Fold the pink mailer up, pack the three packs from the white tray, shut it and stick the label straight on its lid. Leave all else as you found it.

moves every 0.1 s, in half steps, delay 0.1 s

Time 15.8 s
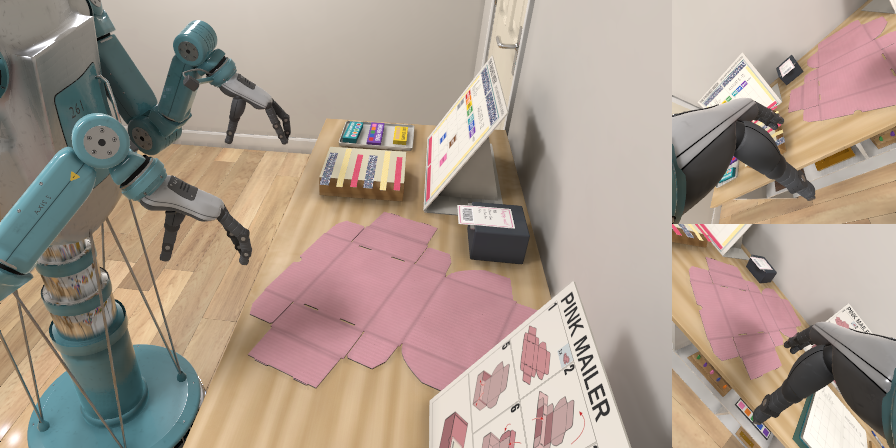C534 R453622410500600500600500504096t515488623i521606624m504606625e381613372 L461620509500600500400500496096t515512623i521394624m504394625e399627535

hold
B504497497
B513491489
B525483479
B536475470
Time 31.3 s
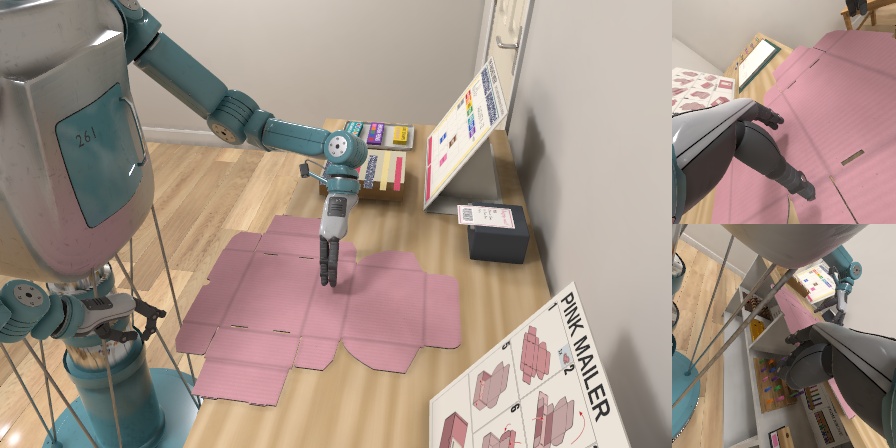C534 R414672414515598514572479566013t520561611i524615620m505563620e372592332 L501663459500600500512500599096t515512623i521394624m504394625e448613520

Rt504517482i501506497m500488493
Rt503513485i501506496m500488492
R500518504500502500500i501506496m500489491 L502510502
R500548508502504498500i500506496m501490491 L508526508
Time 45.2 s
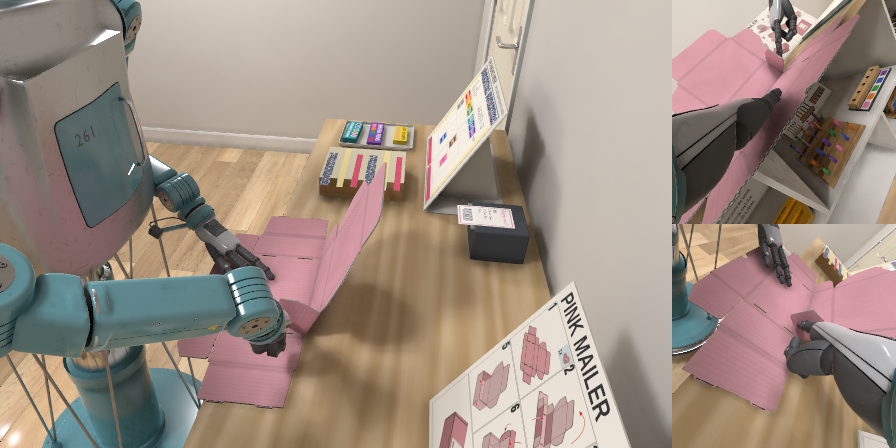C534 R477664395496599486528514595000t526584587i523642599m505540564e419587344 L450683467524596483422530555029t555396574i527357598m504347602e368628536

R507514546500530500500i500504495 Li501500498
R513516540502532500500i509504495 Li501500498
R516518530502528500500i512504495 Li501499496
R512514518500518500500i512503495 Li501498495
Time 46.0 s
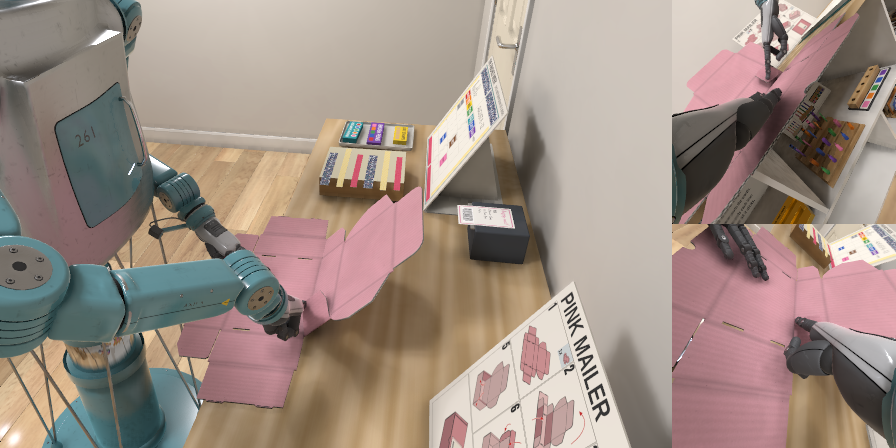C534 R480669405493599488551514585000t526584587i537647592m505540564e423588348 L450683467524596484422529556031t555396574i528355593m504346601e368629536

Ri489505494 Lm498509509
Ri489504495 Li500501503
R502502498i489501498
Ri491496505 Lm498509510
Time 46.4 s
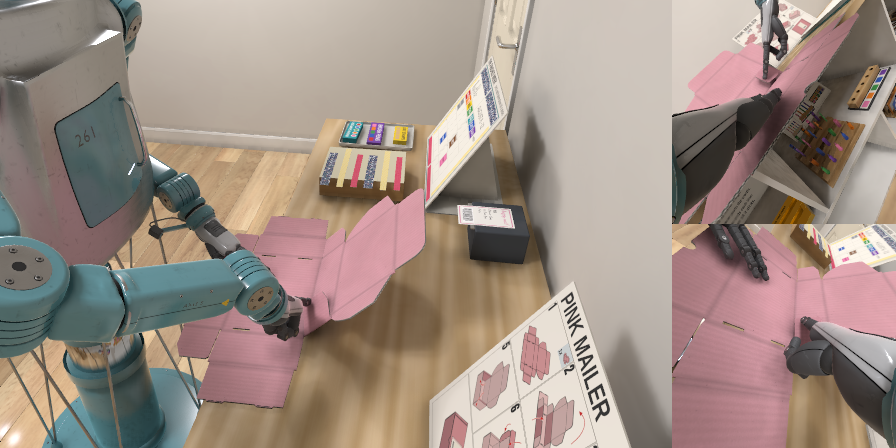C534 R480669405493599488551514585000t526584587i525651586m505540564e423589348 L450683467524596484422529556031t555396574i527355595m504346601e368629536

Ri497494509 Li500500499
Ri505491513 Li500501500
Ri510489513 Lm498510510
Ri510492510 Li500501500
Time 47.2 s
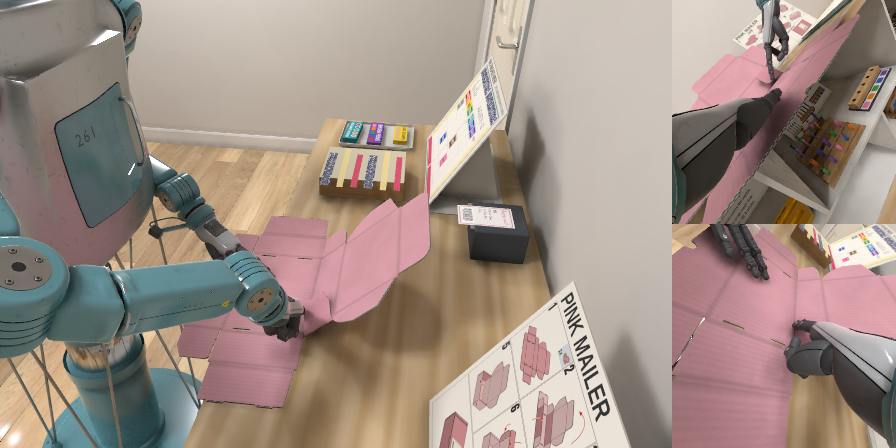C534 R479668404494599488549513586000t526584587i535640600m505540564e422588347 L450683467524596483422530555030t555396574i527357598m504347602e368629536

R487484460500466502500i490506492 Li500499497
R483486452500466502500i489505493 Li500499497
R469494444500476500500i493501499 Li501499497
R449502441500492500500i499498504 Li501498496
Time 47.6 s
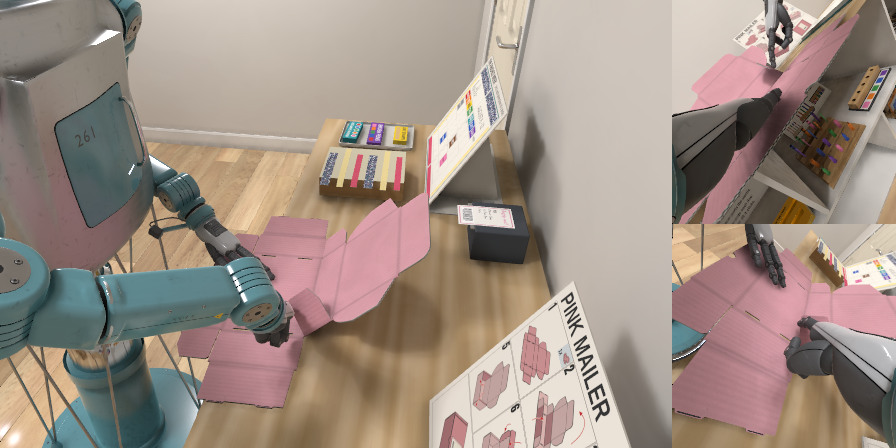C534 R476665395496599487528513595000t526584587i525647592m505540564e417586342 L450683467524596483422530555029t555396574i527357598m504347602e368629536

R429504453504512500500i503497505e431480449 Li501498494m498508508
R412504475508526498500e417476447 L500504506504500508500i501497493
R402504503512532496500 L502478510506504508500i500497493
R398504525514530494500 L508456512506510510500i500501502
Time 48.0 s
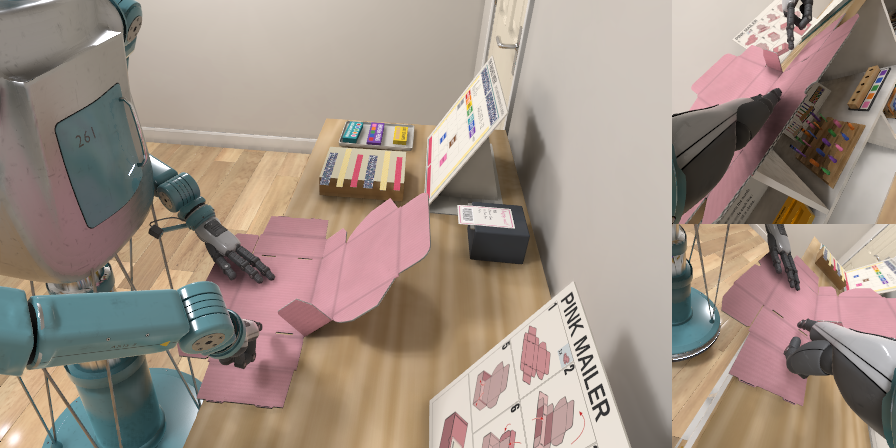C534 R460666388497600491538510592000t526584587i526644596m505540564e401582332 L450682468523596484422529556030t555396574i527355593m504348603e369629538

R399506541514528492500 L520448506508522508500i500499501m499505505
R403510551516528490500 L528452496510532506500i500500502m501496496
R413516557516524490500 L532464490510534506500i499502503m502493493
R423518561514522492500 L532476488508534506500m502493493
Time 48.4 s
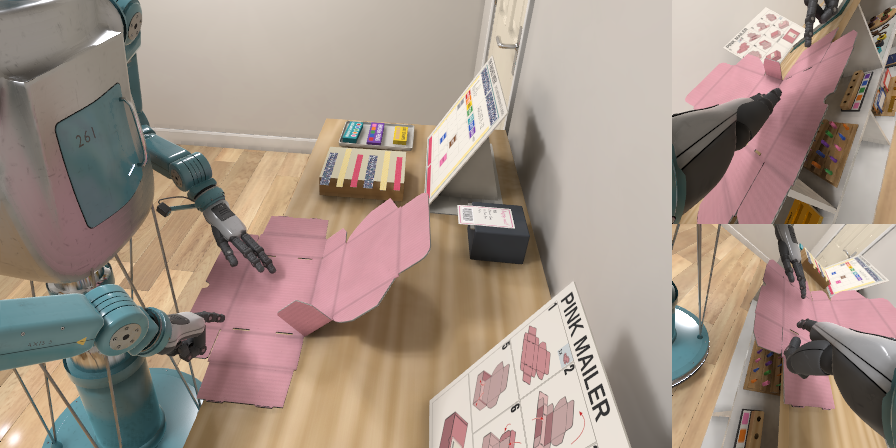C534 R439667397502600502556497583000t526584587i527644596m505540564e385583328 L454672468517598486432521570028t555396574i527354593m503352608e386629548

R431520561512520492500 L532480488508534506500
R435520561512520490500 L532482488508532504500i500501501
R435522561512520488500 L534480484508532504500
R435522563512520488500 L536478482508534506500
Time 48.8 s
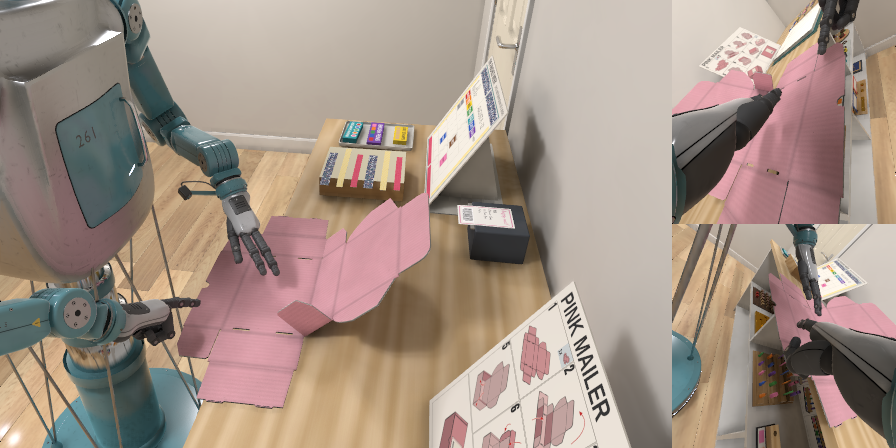C534 R425671410510599510567486573000t526584587i527644596m505540564e371594333 L461668466510599489451514586030t555396574i526357597m504347602e407628551

R449516547508516492500 L540478483508538506500
R476508524504508496500 L540478481508538504500
L540478477508538504500
R500502500500500500500 L540478475508538506500
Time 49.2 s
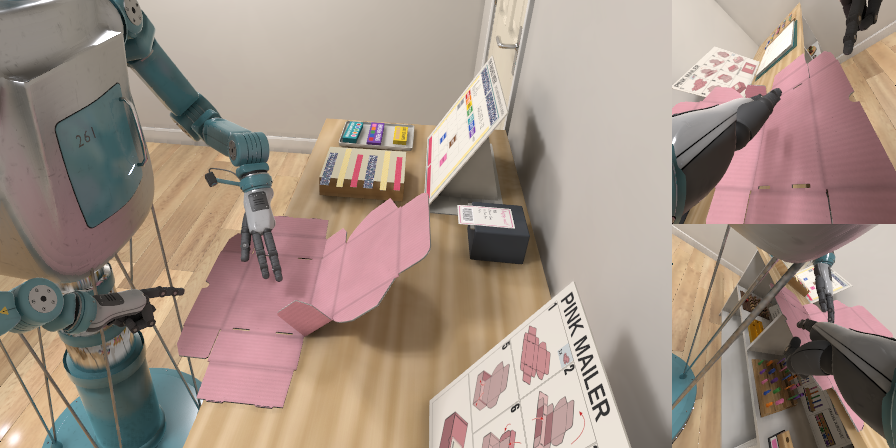C534 R417674418516598514573479565000t526584587i527644596m505540564e362600337 L469663462505600494476507597030t555396574i527357597m505347602e426623547

L540478477508536506500
L538480478508534504500
L526484482506524502500
L512492490504512502500
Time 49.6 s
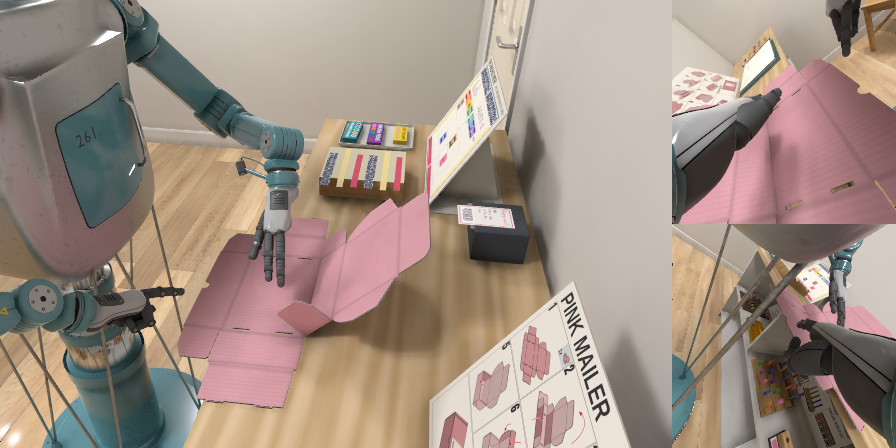C534 R417674418516598514573479565000t526584587i527644596m505540564e362600337 L477659457501600499501501600030t555396574i527357597m505347602e440617539

L502498498
hold
hold
hold
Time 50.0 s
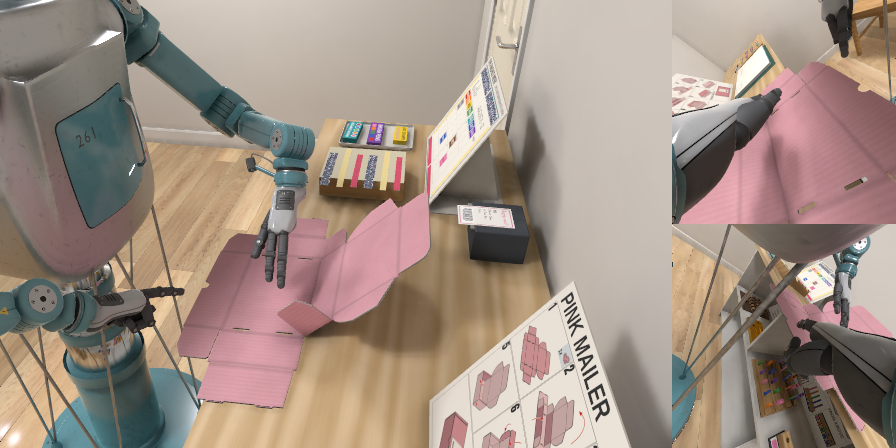C534 R417674418516598514573479565000t526584587i527644596m505540564e362600337 L477658457500600500504500600030t555396574i527357597m505347602e441617538

Lt510507504i499505506m500502502
Lt523532520i497514514m500510509
Lt515562538i496529523m500525518
Lt482586546i496530521m500538519
Lt447586534i497521513m500535514
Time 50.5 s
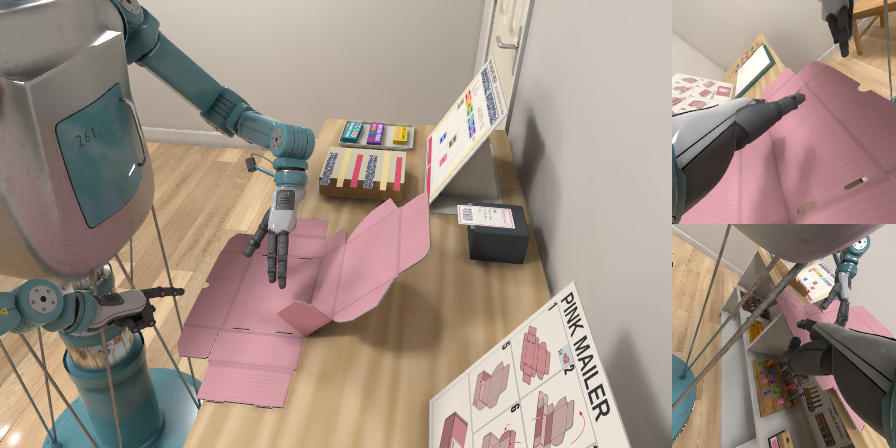C534 R417674418516598514573479565000t526584587i527644596m505540564e362600337 L477658457500600500504500600059t573449609i523381618m505370619e440617538

Lt449560515i498513506
Lt463533501m500510502
Lt484515497
Lt491507498
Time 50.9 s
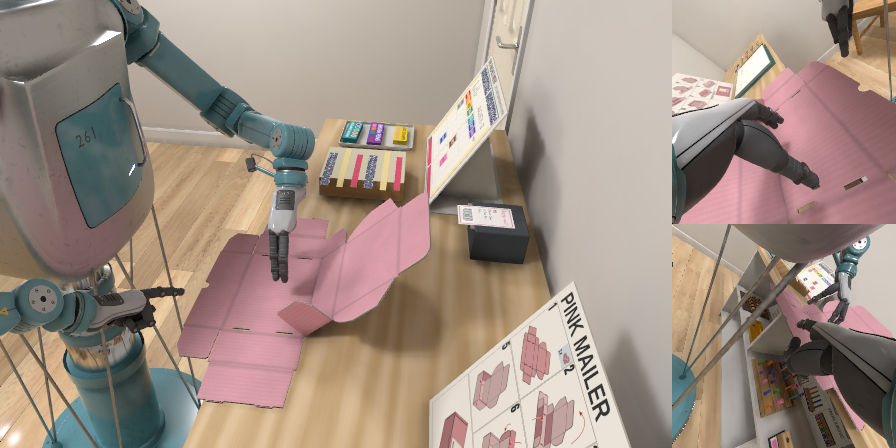C534 R417674418516598514573479565000t526584587i527644596m505540564e362600337 L477658457500600500504500600096t520509624i521394624m505393626e440617538

hold
Li500502501
R500520504502500498500 L502514500t499494502i500510502m499506500
R500550508504498496500 L504534500500498500500t500489502m499512500
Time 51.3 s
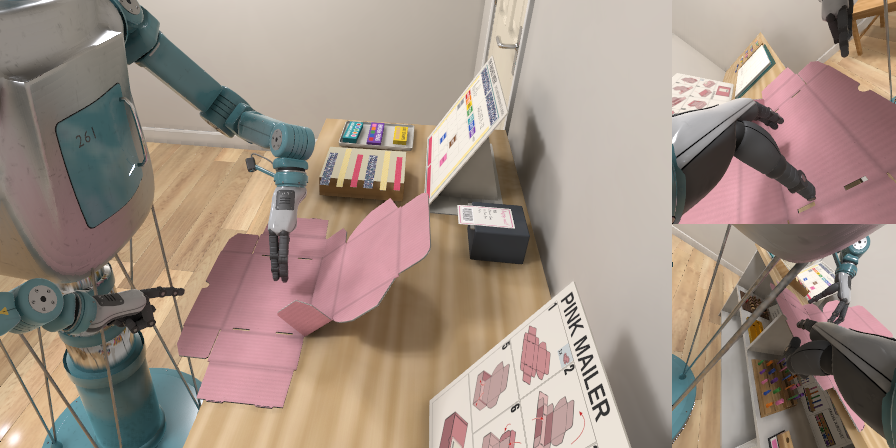C534 R417675419516598514573478565000t526584587i527644596m505540564e362601338 L478659457500600500504500600096t515511623i521397625m504394626e440617538

R504572512504498494500 L502546498500496500500t500489501i500507501
R506580514506498494500 L502544498t500495500i500503500m500504500
R522564516508498492500 L502534500t499498500m500502500
R546534517508500490500 L502528500t500496501i500504500m500503500
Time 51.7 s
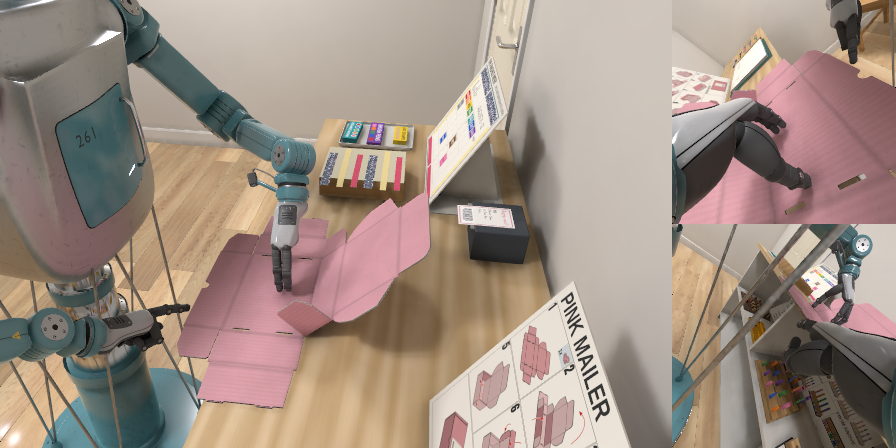C534 R419690422520596519570472565000t526584587i527644596m505540564e358611347 L478668457500600500502500600082t515502625i521405626m504404626e438619537

R554490513504498494500 L500518500t500499500i500500499m500502500
R542448503498496502500 Lt500496500i500501500
R532424492490492512500 Lt500490501i500504501m500503501
R530416488486490516500 Lt500487501i500507501m500504501
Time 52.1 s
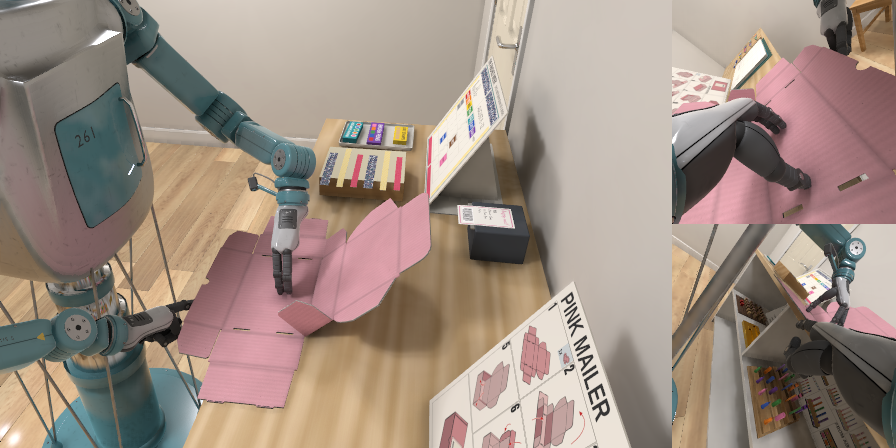C534 R428683423520596519568473568000t526584587i528642599m505540564e371609342 L479668456501600499502501600080t515501625i521407626m504406625e438619536

R540418485484486518500i498503496 Lt500490501i500504501m501503501
R554424483482484518500i496505494 Lt500492500i500503500
R568436481482482518500i495506492
R578452483484484516500i495507491e604442497 Lt500495500
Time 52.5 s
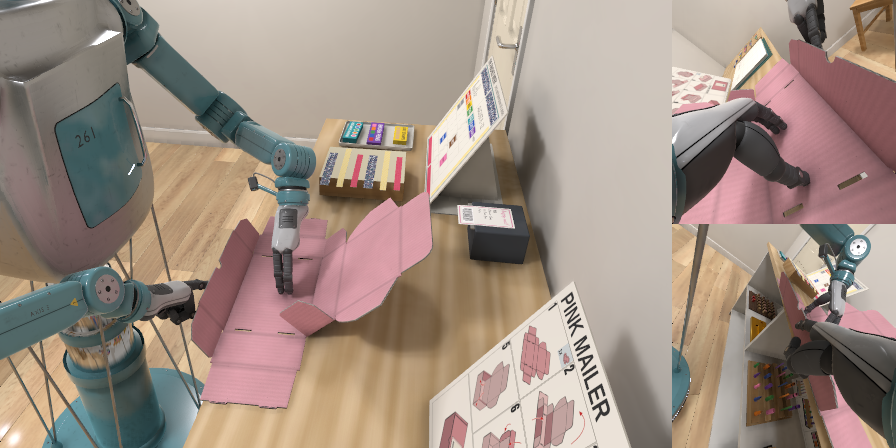C534 R438668419506600506562491578000t526584587i528641599m505540564e392596335 L479668456501600499502501600076t515498625i521409626m504405625e438619536

R580470485484488514500i494507491 Lt500496500i500501500
R576488489486494512500i493508489 Lt500498500m501502500
R556500493490500510500i492505492 Lt500499500i500499500
R530504494i493501498 Lt500501500m501501500
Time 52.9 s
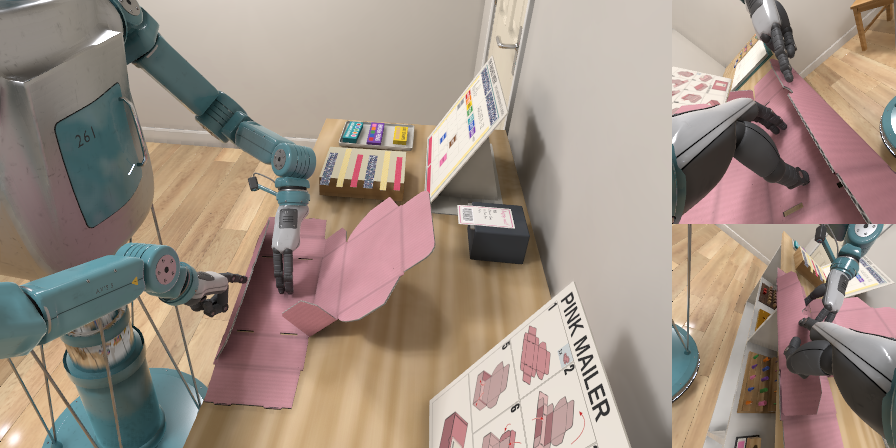C534 R451665416498600497557504582000t526584587i525649589m505540564e408589338 L479668456501600499502501600075t515497625i521409626m504406625e438619536

R510502496498502502500i495495507
Ri500496507 Li501498499
Ri503495508 Lt500502500
Ri506491511
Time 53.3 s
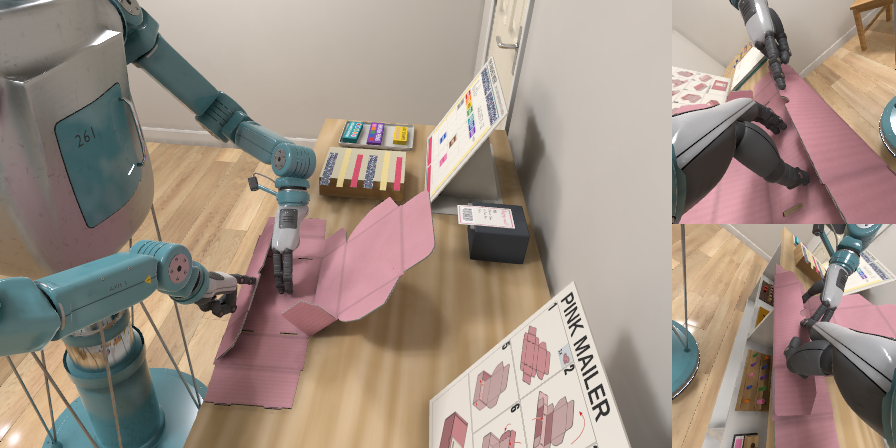C534 R453665416498600496557504582000t526584587i525647592m505540564e409589338 L479668456501600500502500600076t515498625i521408625m504406625e438619536

R492500490498498502500i507490511 Li500499500
R474490472494488504500i505494507
R459490449492482506500i499498502 Lm500499501
R451502431492482506500i492503496
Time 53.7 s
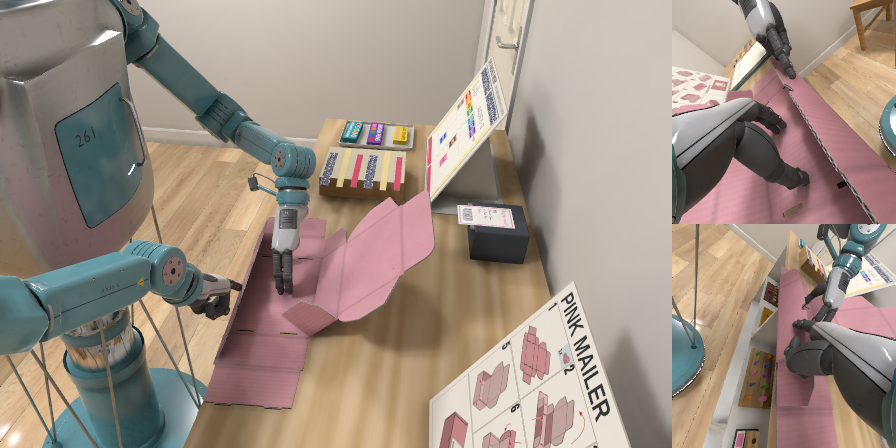C534 R448663410497600493550507586000t526584587i534640601m505540564e406584335 L479668456501600500502500600077t515498625i521407625m504406625e438619536

R455514421494484504500i489505494 Lt500502500
R465520420494484504500i489505494m500500499
R483520426496486504500i497505494
R505516434496490502500i502504495
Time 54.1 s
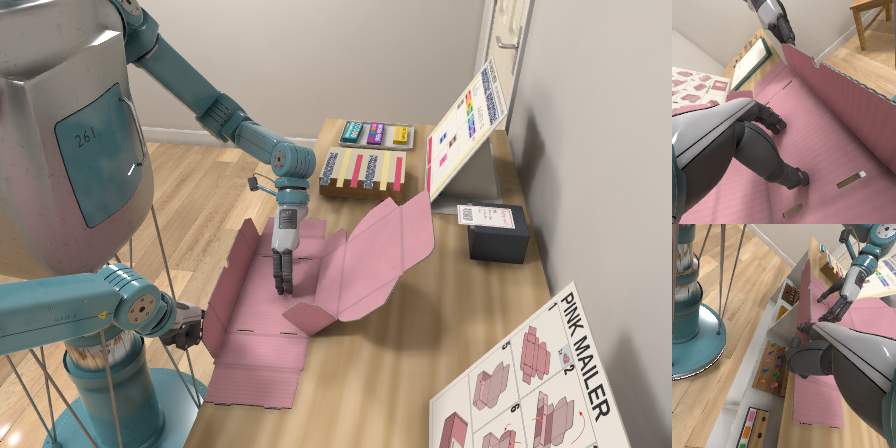C534 R440667394496599489540512591000t526584587i521642598m505540564e397578329 L479668456501600500502500600076t515498625i521407625m504407625e438619536

R527512446496492502500i505504495
R545504461498490502500i507504495
R558496481498486502500i508503495
R566488503498482500500i506503494e552500519
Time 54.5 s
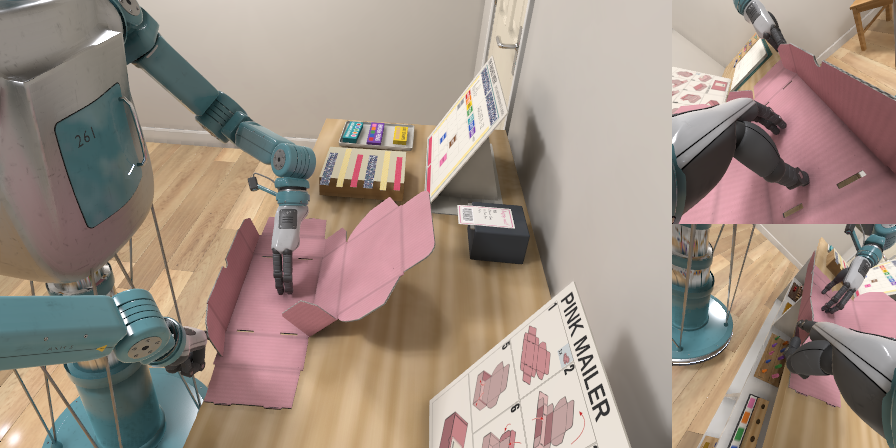C534 R448668385495599487532514594000t526584587i531646594m505540563e400577330 L479668456501600500502500600076t515498625i521407625m504407625e438619536

R568488523500480500500i500504494e564502527
R564492539500480500500i493502498
R551496551500482500500i488499502
R533500556500484500500i488494507
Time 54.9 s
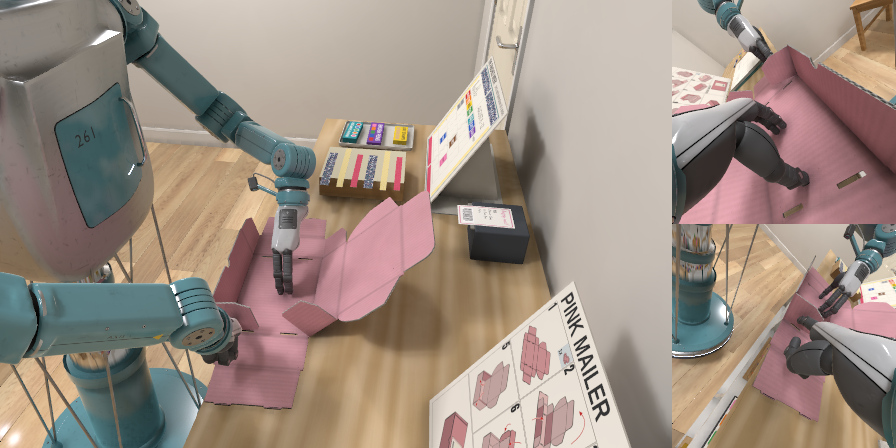C534 R461666392497599486518514597000t526584587i528646593m505540563e413579337 L479668456501600500502500600077t515498625i521407625m504407625e438619536

R513506558500488500500i488492508
R493508556i494492508
R475512552i502496505
R463514544i511501500
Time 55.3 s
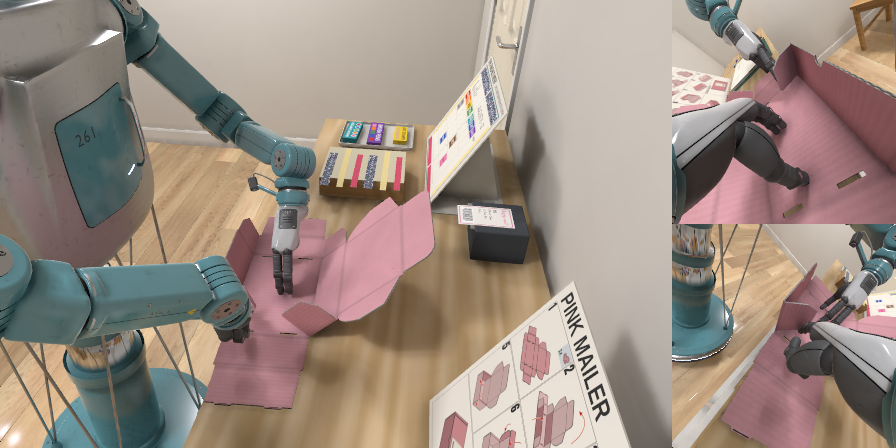C534 R460667404498599486513514598000t526584587i517637603m505540563e419581341 L479668456501600500502500600076t515498625i521407625m504407625e438619536

R466514530i512506495
R482506514i512510489
R496502504i512508489
R500502502500498500500i510503495 L498516506
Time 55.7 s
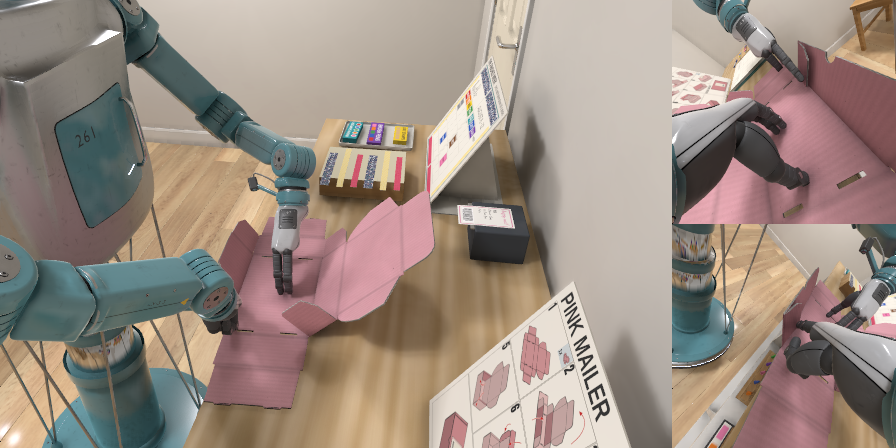C534 R456669407498599486513514598000t526584587i530646594m505540563e418582342 L479668456501600500502500600077t515498625i521407625m504407625e438619536

Ri506503494
Ri498504494
Ri491504494
R512496488i489504494
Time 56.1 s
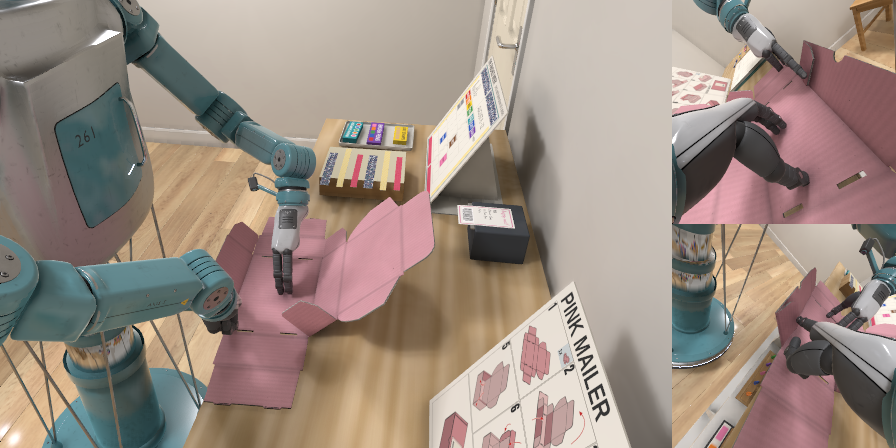C534 R456669408498599486512514598000t526584587i531649589m505540563e418582342 L479668456501600500502500600077t515498625i521407625m504407625e438619536

R534488468i489503495e504486498
R549484447500504500500i491502495
R547486433500508500500i499499501
R529492426500516500500i505496506
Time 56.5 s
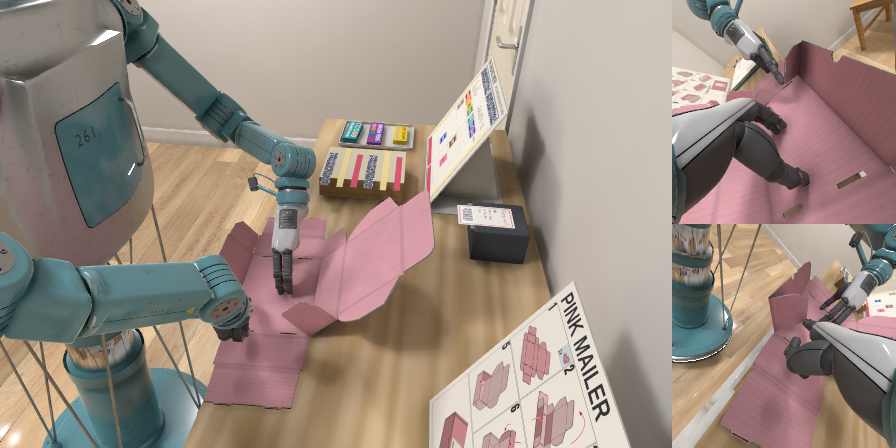C534 R464666398498599487515513598000t526584587i519650588m505540563e417580340 L479668456501600500502500600077t515498625i521407625m504407625e438619536

R503496426500528500500i508497505
R465506446504534498500
R428518481510534494500
R404526511514532492500i501500499e422494465
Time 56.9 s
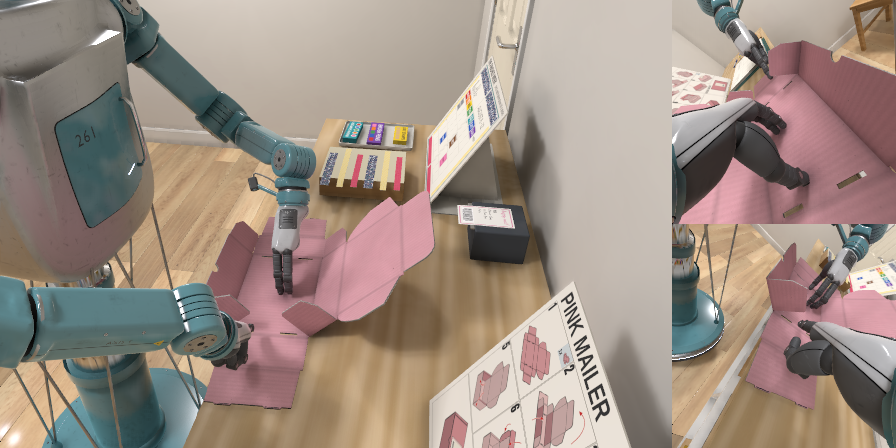C534 R457668387497600491536510593000t526584587i527646595m505540563e405579333 L479668456501600500502500600077t515498625i521407625m504407625e438619536

R396528527514532492500
R398526533514528494500
R406526537514522496500i500503497
R423522541510516496500
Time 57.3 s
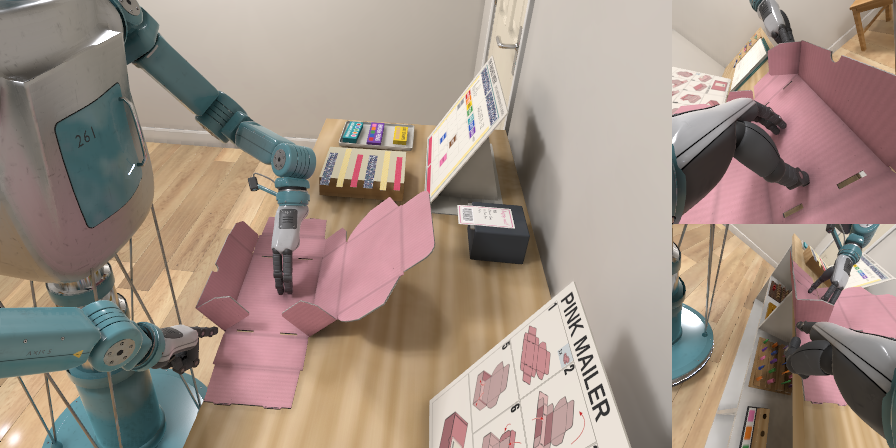C534 R436673394501600501555499584000t526584587i527644597m505540563e389581328 L479668456501600500502500600077t515498625i521407625m504407625e438619536

R453516551i500502497
R487502552i500498502
R520476532498496500500
R542458507498492502500
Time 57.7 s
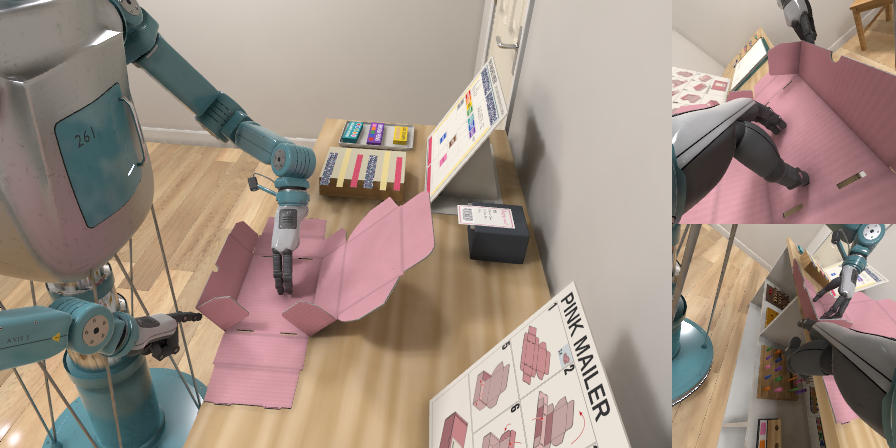C534 R432673403502600502557497582000t526584587i527644596m505540563e386587330 L479668456501600500502500600077t515498625i521407625m504407625e438619536

R554458495496490504500
R552468495496490504500
R532484496
R512494498i499501499
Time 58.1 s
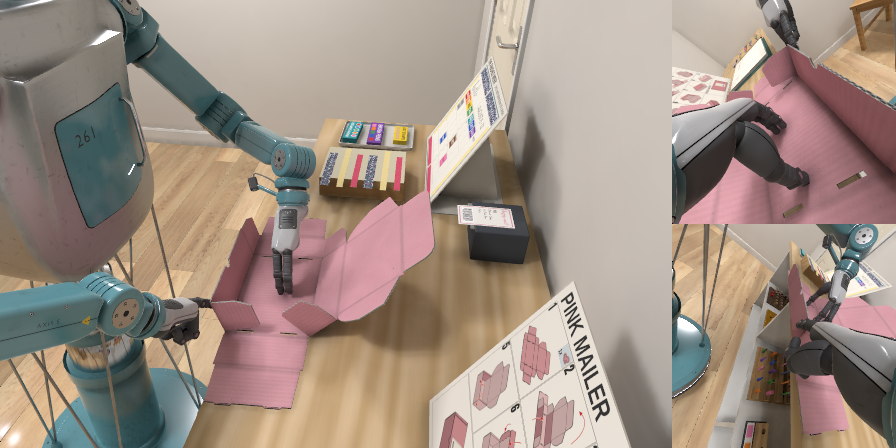C534 R441666402500600500551500586000t526584587i528643598m505540563e394582330 L479668456501600500502500600077t515498625i521407625m504407625e438619536

Ri497502498
hold
Ri496503497
Ri496502497
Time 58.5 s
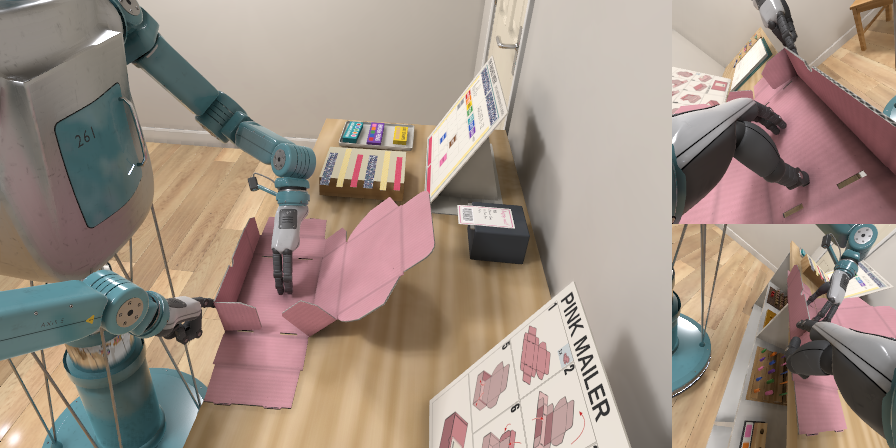C534 R441666402500600500551500586000t526584587i526644597m505540563e394582330 L479668456501600500502500600077t515498625i521407625m504407625e438619536

R496502492i496502497
R482502470502502498500i498504494
R481490456500498500500i500502496
R504454462496488502500i503500500
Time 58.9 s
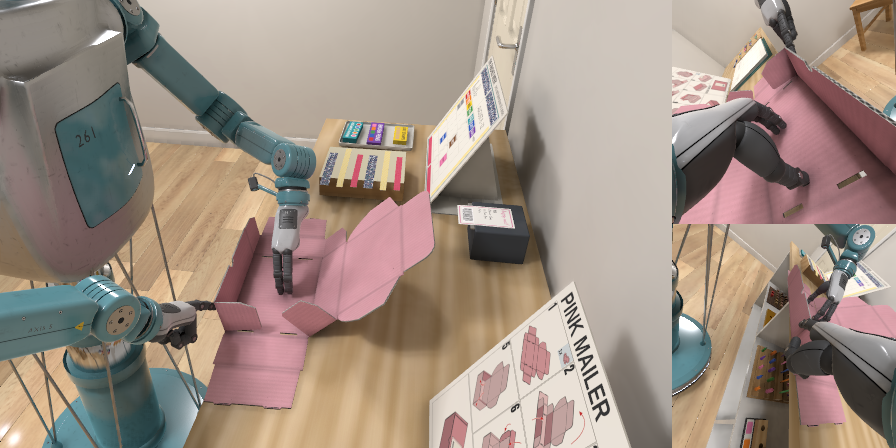C534 R438665397500600500551500586000t526584587i524647592m505540563e389579328 L479668456501600500502500600077t515498625i521407625m504407625e438619536

R536430480494478500500i505496505
R556436497490472492500i505494508
R564456507488472484500i502496505
R568474515488478478500i499499501
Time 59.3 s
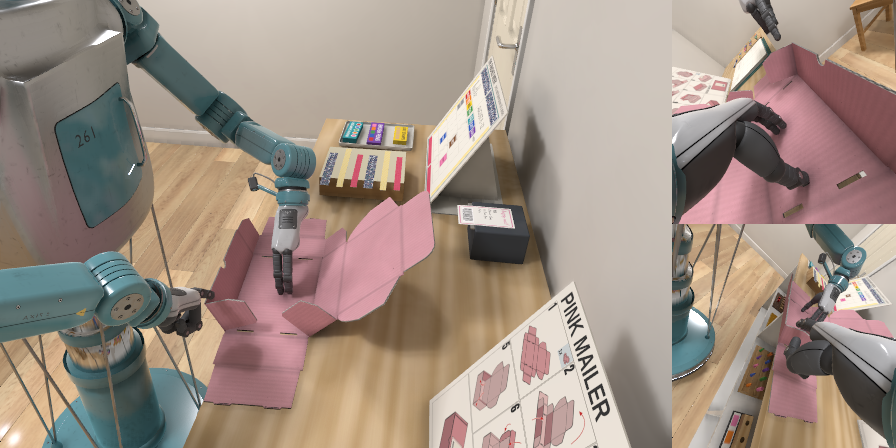C534 R448653395507600494535503594000t526584587i530642599m505540563e394574328 L479668456501600500502500600077t515498625i521407625m504407625e438619536

R568484519490480474500i497502498
R568488521490480474500
R566488521490482474500e544502517
R560488521490482476500
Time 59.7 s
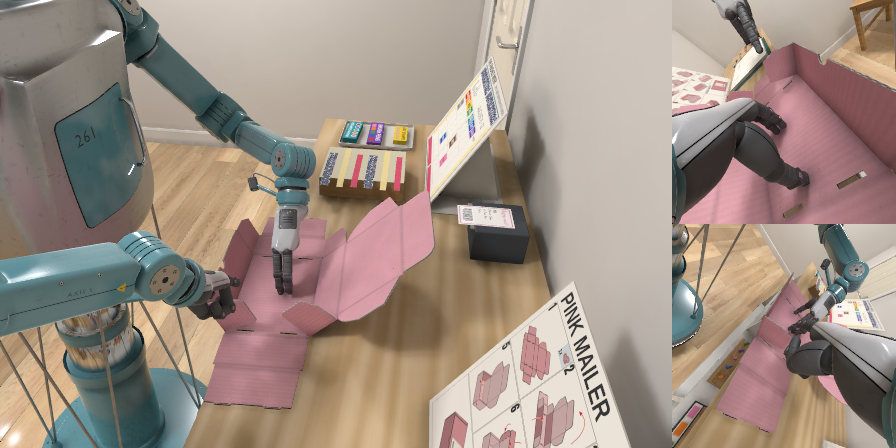C534 R463650399526596489522505597000t526584587i527644597m505540563e403575331 L479668456501600500502500600077t515498625i521407625m504407625e438619536

R548490517492486480500
R528494508496492488500
hold
hold
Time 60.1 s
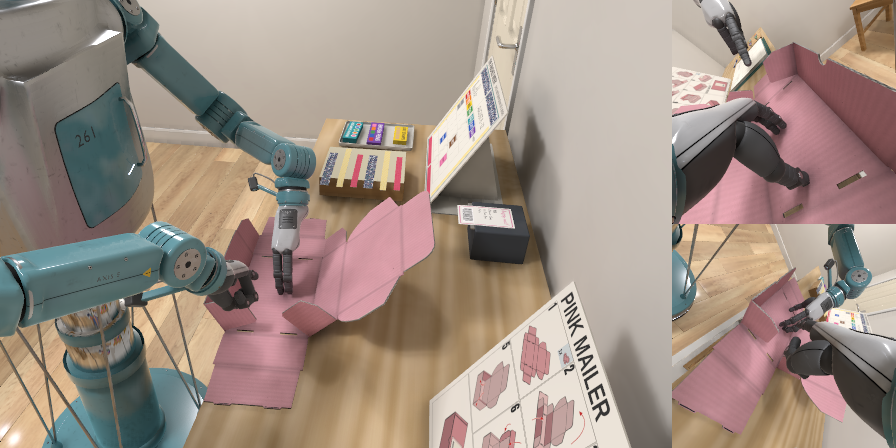C534 R470648401536592488515507599000t526584587i527644597m505540563e407575333 L479668456501600500502500600077t515498625i521407625m504407625e438619536

hold
R502508510498500486500t494474525i497471522m500501529
R504516522496498472500t488433537i495439529m499536561
R502518528498498466500t489439532i495446524m499539557
R502514530498498464500t493454515i497466508
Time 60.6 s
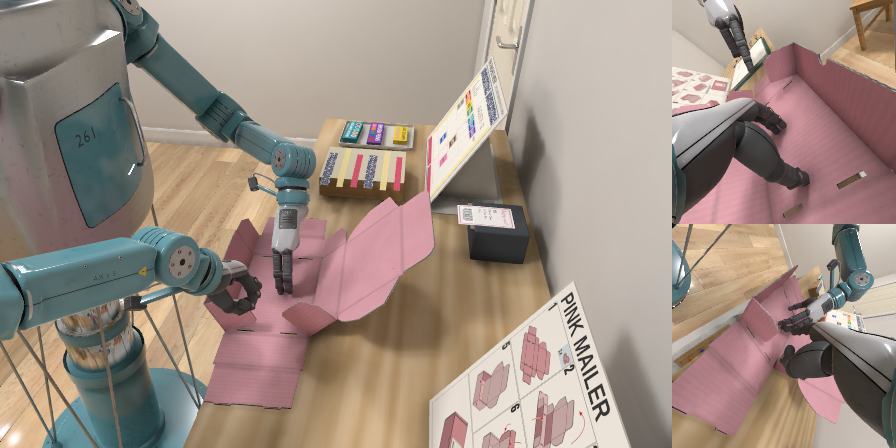C534 R470650404548587487515506599014t519548617i523605622m505549609e405581333 L479668456501600500502500600077t515498625i521407625m504407625e438619536

R502512530498496462500t498479503i499485501m499518507
R502512530499496460500m500506501
R500512530499496460500
R500510530497498460500t500498500
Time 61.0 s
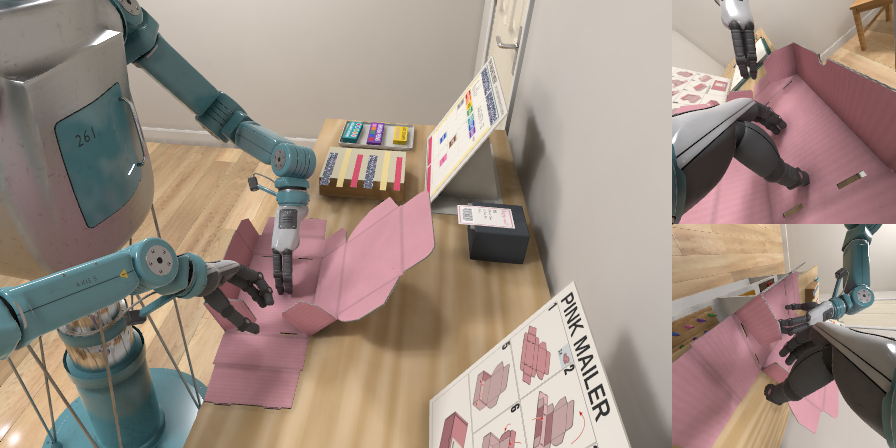C534 R471652410569571488515503599049t515516625i521580626m504579625e398594336 L479668456501600500502500600077t515498625i521407625m504407625e438619536

R498508530496498462500
R496508530496498462500
R496508530498496462500
R494508526498496466500
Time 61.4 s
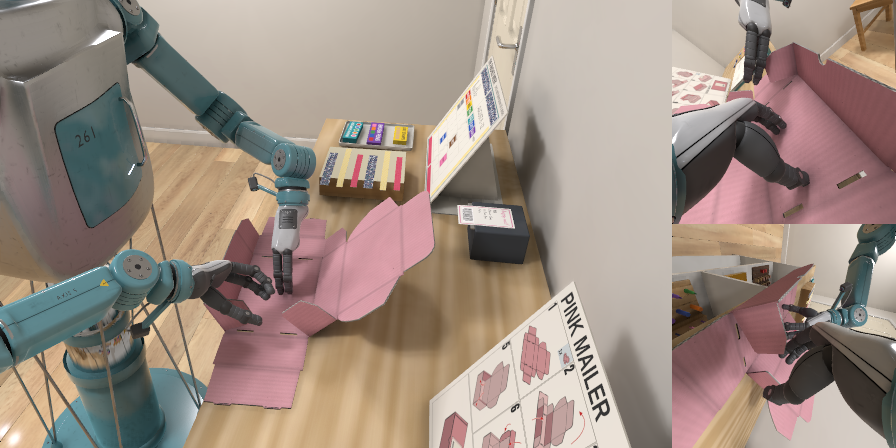C534 R471653416586549488513500599050t515514625i521580626m504579625e388607342 L479668456501600500502500600077t515498625i521407625m504407625e438619536

R496504516498498478500
hold
R502500500
hold
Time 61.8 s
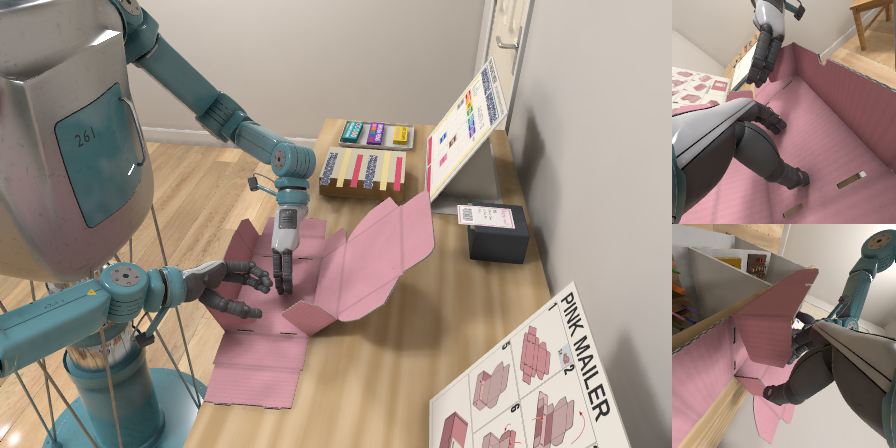C534 R471653419592537489512499599050t515514625i521580626m504579625e383612346 L479668456501600500502500600077t515498625i521407625m504407625e438619536

hold
R510520498500498500500
R516536494500494500500
R514538496
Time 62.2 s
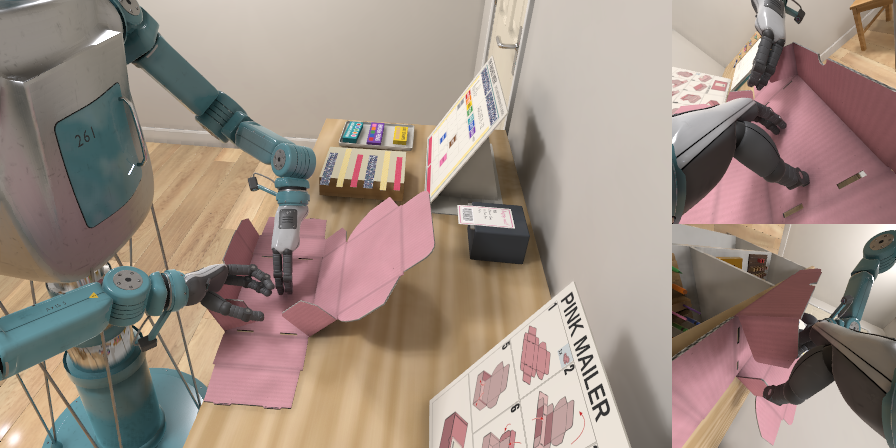C534 R472657419592537491510499599050t515514625i521580626m504579625e382614347 L479668456501600500502500600077t515498625i521407625m504407625e438619536

R508532498e496514514
R510520500498500498500
R516510498498500494500
R524504496498500490500
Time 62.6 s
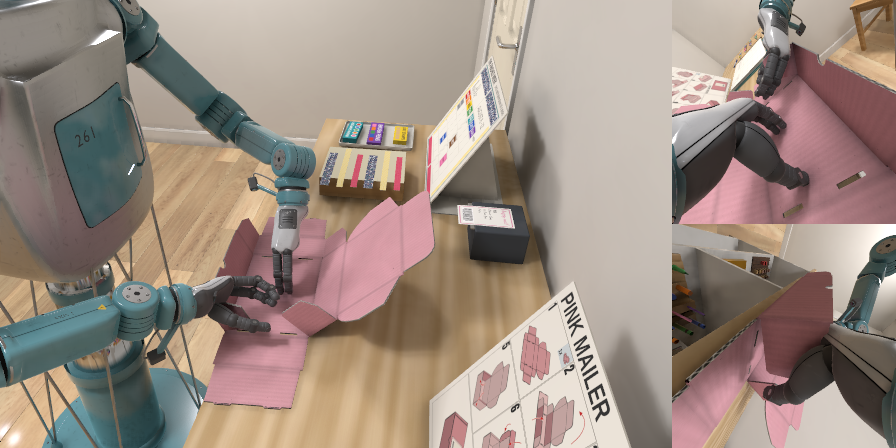C534 R474660419593536491509500600050t515514625i521580626m504579625e382616350 L479668456501600500502500600077t514498625i521407625m504407625e438619536

R528500494498500488500
R532500492498500486500
R534500494498500484500
R534500498498498484500
